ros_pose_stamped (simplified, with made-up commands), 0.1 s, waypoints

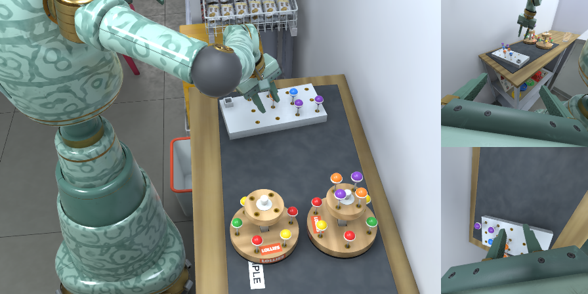R 403 -363 155, 28 -14 -95, -96 -1 -28, 35. L 315 133 199, 27 -90 -35, -96 -20 -22, 110. Base. Camera -205 -1184 1095, 33 59 -73, 84 -54 -6
right_pose: {position: {x: 0.4026, y: -0.3630, z: 0.1551}, orientation: {x: -0.693, y: 0.703, z: -0.149, w: 0.052}}
right_gripper: {position: 0.0355}
left_pose: {position: {x: 0.3147, y: 0.1328, z: 0.1989}, orientation: {x: 0.597, y: -0.563, z: 0.495, w: 0.286}}
left_gripper: {position: 0.1100}
base: {forward: 0.0000, left: 0.0000, turn_left: 0.000}

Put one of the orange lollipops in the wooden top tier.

right_pose: {position: {x: 0.4464, y: -0.3055, z: 0.1407}, orientation: {x: -0.610, y: 0.775, z: -0.139, w: 0.081}}
left_pose: {position: {x: 0.3153, y: 0.1327, z: 0.1986}, orientation: {x: 0.597, y: -0.564, z: 0.495, w: 0.286}}
base: {forward: 0.0000, left: 0.0001, turn_left: 0.000}
